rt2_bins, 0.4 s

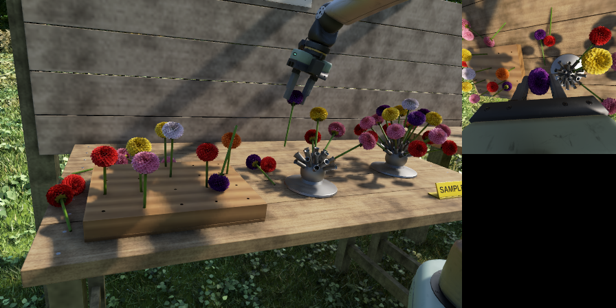R 509 -306 253, 25 13 -96, -59 -76 -26, 41. Base. Camera 205 537 349, 49 -82 -30, -84 -53 8

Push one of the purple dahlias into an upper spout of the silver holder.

0 64 84 140 147 133 61 168 128 128 128
